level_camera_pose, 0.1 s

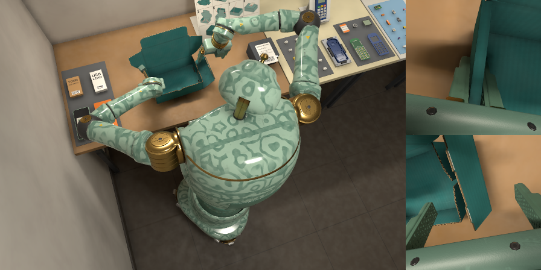R 85 1089 784, -18 98 9, 94 15 30, 100. L -189 1221 714, -16 83 54, 95 -1 30, 11. Base. Camera 2046, 4 93 36, 100 -4 0
R521772446482598509594515530100 L453805428484583554595499530011 B500500500

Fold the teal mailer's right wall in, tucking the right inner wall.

R521773446482598509594515530100 L452807428484582555596499529008
